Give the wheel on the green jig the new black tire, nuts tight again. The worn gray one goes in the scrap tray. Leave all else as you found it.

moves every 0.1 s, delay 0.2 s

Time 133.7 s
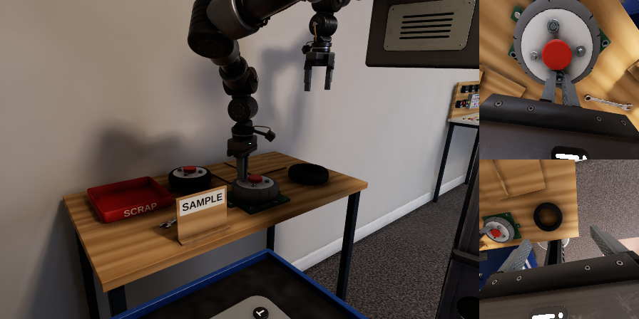C518 R572524536500600500576500564110e622430560 L503587474500600500453500412013e486482427

L500500499500446500510
L500500500500484500506
L500500500500527500500
L500500501500555500500
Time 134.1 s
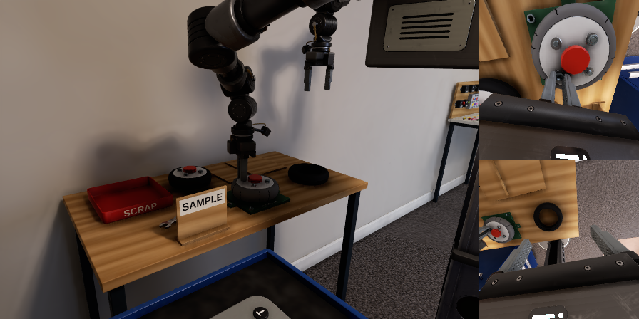C518 R572523536500600500576500564110e622430560 L503587474500600500535500406021e485488423

L500500501500562500500e501481511
L501500501500562500500
L501499501500554500489
L501499500500516500500
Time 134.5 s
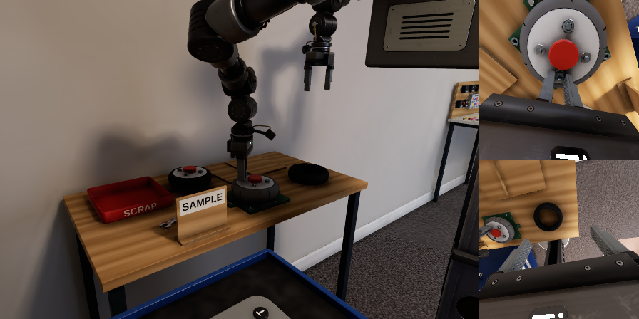C518 R572523536500600500576500564110e622430560 L503587474500600500468500405019e485484426

L500498499500473500500
L499498499500445500500
L499498498500438500500
L500497499500438500504e498513490
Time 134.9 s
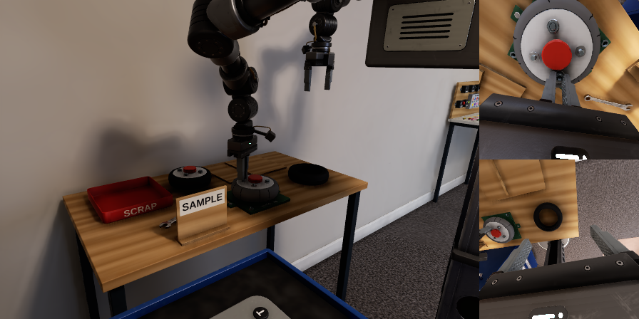C518 R572524536500600500576500564110e622430560 L503587474500600500453500412012e486482427

L500497499500443500500
L500497499500462500500
L500498499500482500500
hold
